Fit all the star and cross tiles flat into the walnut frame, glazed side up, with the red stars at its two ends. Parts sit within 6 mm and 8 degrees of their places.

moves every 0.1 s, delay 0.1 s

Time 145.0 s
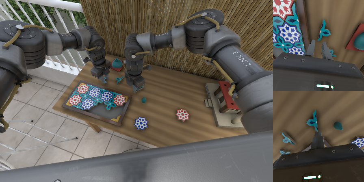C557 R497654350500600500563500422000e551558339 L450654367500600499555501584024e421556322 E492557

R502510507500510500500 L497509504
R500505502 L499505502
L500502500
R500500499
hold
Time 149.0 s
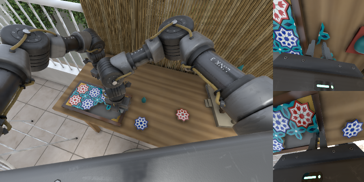C557 R478653316500600500595500468009e530558334 L449657369500600499556501583024e422558322 E492557

R499503501 L499503500500501500500
R500504500 L499504500
R500505500 L500504500
R500506500 L500504500
R500506500 L500503500
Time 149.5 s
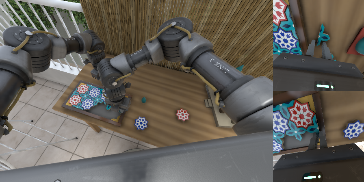C557 R478655316500600500595500469009e529560334 L449658369500600499556501583024e422559322 E492557

R500505499 L500502500
R500504499 L500502500
hold
R501501500
R500501500500500500510 L500500500500500500476
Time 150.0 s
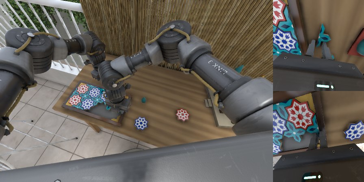C557 R478657316500600500595500469009e529561334 L449660369500600499556501583024e423560322 E492557

R500501500500500500509
R500500500
hold
hold
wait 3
R500493500 L501493500
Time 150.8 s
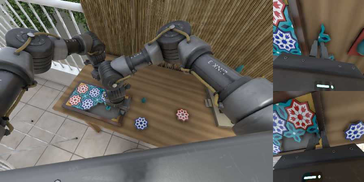C557 R478657316500600500595500469018e529561334 L449660369500600499556501583009e423560322 E492557

R501485500500500500540 L500485499
R506479499500503500540 L499478496
R514477499500507500540e512481506 L499477490500499500500
R528477499500513500540e521471509 L499478481500497500500
R540479498500518500531e532473511 L497482472500496500500
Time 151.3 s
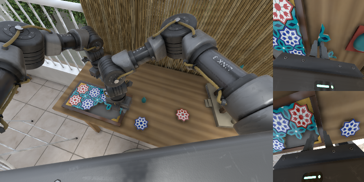C557 R481648316500600500593500463045e535553336 L449651366500600500556500583009e416553321 E492557

R549487497500522500500 L496489466500495500500
R552494497500524500500 L496496464499495500500
R553500497500525500500 L496500463499495500500
R552501498499524500500 L496500464500495500500
R552500498499524499500e548499502 L496500464500494500500e479500492
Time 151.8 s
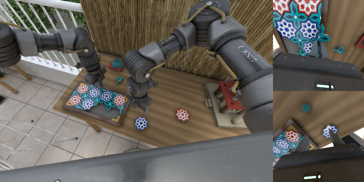C557 R507644315499600501570501429069e559550340 L447647348500600500548500588009e401551317 E492557

R553500497500524499500e549496500 L496500464500494500500e482499493
R553500497500524499500 L496500464499495500500
R552502497500524500500 L496500464499495500500
R553509498500525500500 L496500464500495500500
R552518497499524500500 L496501464500495500500
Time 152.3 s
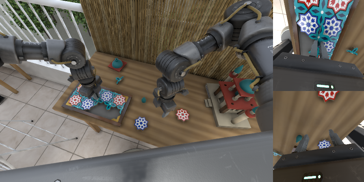C557 R534644314499600501534501406069e586551338 L444647330500600500539500592009e392552313 E492557

R549522497499522500500 L496504466500495500500
R543522498500520499500 L497507470499496500500
R531518499500514499500 L497510479499497500500
R518514500500508500500 L498512487
R508509500500504500500 L499510494500499500500
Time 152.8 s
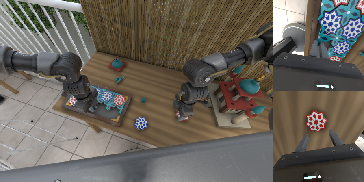C557 R555654313500600500500500400069e608559329 L442651316500600500532500595009e388556311 E492557

R503505500 L500505498
R500502500 L500502500
hold
L500500500
hold
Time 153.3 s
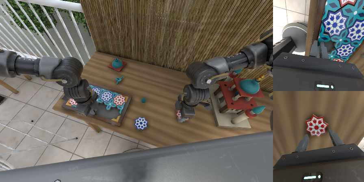C557 R556657313500600500498500400069e609560328 L443653314500600500532500595009e388557311 E492557

hold
R499501500
R499503501500499500500 L500501500
R499503501 L500503500
R499503501 L500505500e502500501
R499503500 L500505500
R500504500 L500505500
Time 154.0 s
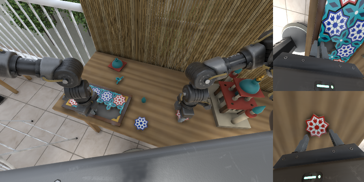C557 R556658313500600500499500400069e608562328 L443654314500600500532500595009e389558311 E492557

R501504499 L501506499
L500505500
R500502500 L500504500
L500503500
R500501500 L500503500
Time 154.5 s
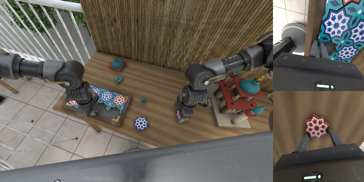C557 R556660313500600500499500400069e608563328 L443657314500600500532500595009e389560311 E492557

hold
hold
R500500500500500500476 L500501499500500500510
L500501499500500500509
hold
hold
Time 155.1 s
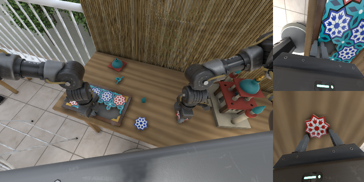C557 R556660313500600500499500400056e608563328 L443657314500600500532500595017e389560311 E492557

L500500500
hold
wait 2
R500493500 L499493500
R499486500 L500486501500501500500
R493479500500497500500 L501480503500503500500
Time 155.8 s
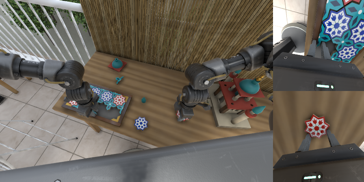C557 R556657313500600500499500400054e609561328 L443655314500600500532500595018e389558311 E492557

R485475499500494500500 L503480507500507500500
R472471499500489500500 L505483514500514500500
R460471498500484500500 L507488520500521500500
R451476498500481499500e435471523 L508490525500525500500
R448482498500479499500e431472519 L509489527500527500500
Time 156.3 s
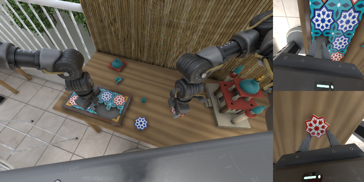C557 R540645312500600500521500402054e589551337 L446648322500600500557500582018e392552313 E492557

R447490498500479500500e437482513 L509489527500527500500
R448497497500479500500 L509490525500527500500
R448498498500479501500 L510487527501527500500
R448501497500479501500 L510490526500528500500
R448500498500479501500 L509489527500528500500e517486506
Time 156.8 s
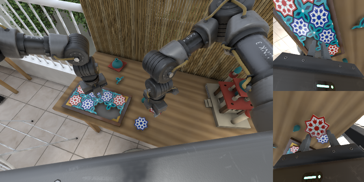C557 R513642311500600500556500417054e559546340 L450641336500600500589500545018e400545317 E492557

R448499497500479500500 L509490526500527500500e519485506
R447499497501479500500 L510489527501527500500
R447501498501479500500 L510489526501527500500
R448507498500479501500 L509489526500528500500
R448512498500480501500e456507486 L509489527500528500500
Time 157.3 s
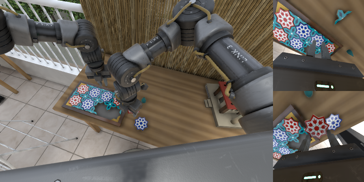C557 R486643310500600500583500444054e534548336 L455636350500600500600500497018e411539320 E492557

R453517498501481501500e459514484 L510489527500527500500
R458519498501483500500e464518483 L510489526501527500500
R469518499500488500500e474516486 L509489524501526499500
R481515499500493501500 L507491521500522500500
R492509500501496501500 L506493517500516500500
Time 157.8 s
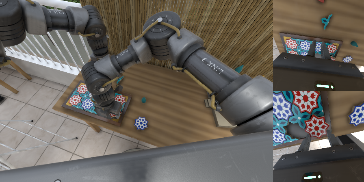C557 R467653309500600499594500467054e518556329 L460632363500600500589500454018e423535321 E492557

R499507500 L505498510500510500500
R501502501500500500500 L502498505500505500500
hold
hold
hold
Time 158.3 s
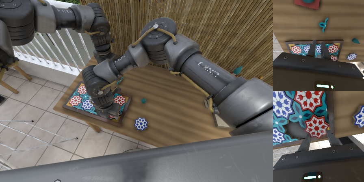C557 R466655309500600500595500468054e517557328 L461631366500600500584500445018e426535322 E492557

hold
R500500500
R500501500
R500503499
R500504499
R500505500
R500505500
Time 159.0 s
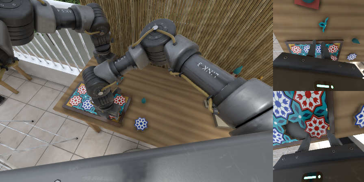C557 R466656309500600500595500468054e516558328 L461631366500600500584500445018e426535322 E492557

R500505500
R500505500
R500504500
R500503500
R500502500500500500510
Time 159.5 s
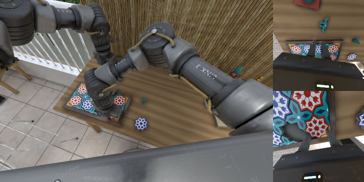C557 R466659309500600500595500468054e516560328 L461631366500600500584500445018e426535322 E492557

R500501500500500500509
hold
hold
hold
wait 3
R500494500 L501501500500500500506
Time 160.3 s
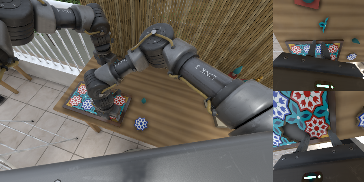C557 R466659309500600500595500468063e516560328 L461631366500600500584500445018e426535322 E492557

R501486500 L501503500
R506480503 L503507500
R512479508 L504511500
R523482517 L505513501
R534486524 L506513502
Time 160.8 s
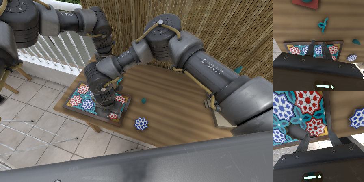C557 R471650313500600500595500468063e522554332 L462635366500600500584500446024e428538323 E492557

R541487528 L506513501
R544487530 L506513501
R544487530 L505513501
R545486531 L505514501
R544486530 L505513501
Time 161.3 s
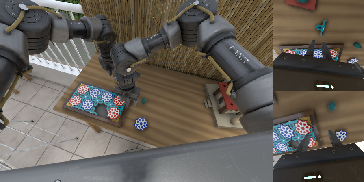C557 R493643328499600500595501468063e546547339 L465642367500600500584500445024e432544323 E492557

R545486531 L505514501
R545487530 L505516501
R545487531e544483498 L506519501
R544487531e542485496 L505521500
R543486530e539486494 L504520500
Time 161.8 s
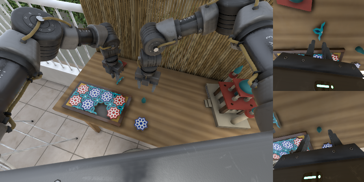C557 R516634344499600500595500468063e570537340 L468649367500600499584500445024e435549323 E492557

R541486529 L503517501501500500500
R536489525 L503515500
R526492517 L501509501
R516495511 L499506500e499510499
R507498505
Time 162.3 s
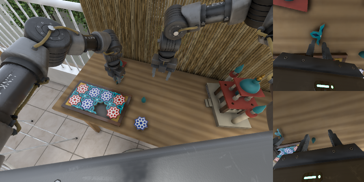C557 R532629355499600499595500468063e584533337 L469656367500600500584500445024e437555323 E492557

hold
hold
hold
L500502499
L499504499500501500500
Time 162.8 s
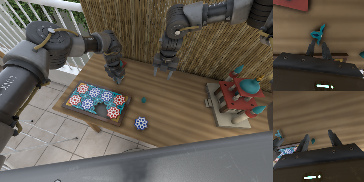C557 R533630355500600500595500468063e584533337 L469656367500600500584500445024e437556323 E492557

L499507499
L500508500500501500476
L500506500500500500500
hold
hold
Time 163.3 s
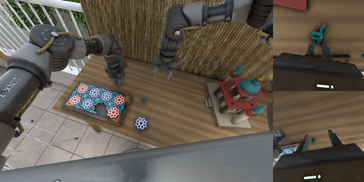C557 R533630355500600500595500468063e584533337 L468659367500600500583500445010e438559323 E492557

hold
hold
L500499500
L500493500
L500486499500501500500
L498479494500504500500
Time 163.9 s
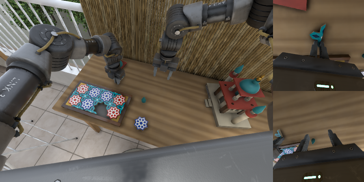C557 R533630355500600500595500468063e584533337 L469658367500600500583500445009e437556323 E492557

L495476486500509500500
L491478473500518500500
L487483461499526500500
L485489453499532500500
L484496449499534500500
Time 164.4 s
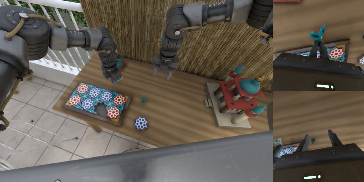C557 R533630355500600500595500468063e584533337 L464647355500600501563501423009e421544322 E492557

R500499500 L483500449499534500500
L483500448499535500500
L483500448499535500500e471497493
L483501449499534500500
L484504453499532500500
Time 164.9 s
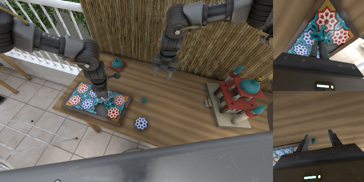C557 R533629355500600500595500468063e584533337 L456647328500600500507500400009e407540319 E492557

L486507459500529500500
L491510470500521500500e487515497
L494512481499512500500e487522497
L497510491499506500500
L499506497
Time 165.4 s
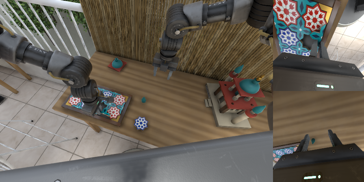C557 R533629355500600500595500468063e584533337 L450651312500600500469500405009e401546317 E492557

hold
hold
hold
hold
hold
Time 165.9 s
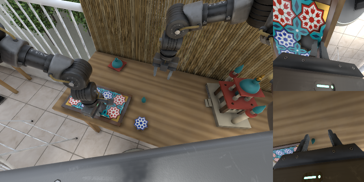C557 R533629355500600500595500468063e584533337 L450652312500600500468500405009e401547317 E492557

L500501500500499500500
L500502500500498500500
L500504500
L500505500
L500506500
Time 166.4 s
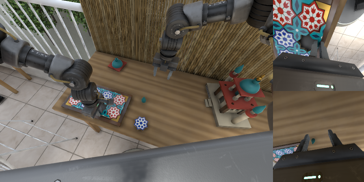C557 R533629355500600500595500468063e584533337 L450653312500600500469500405009e401548317 E492557

L500506500
L500505500
L500504500
L500503500
L500503500500500500510
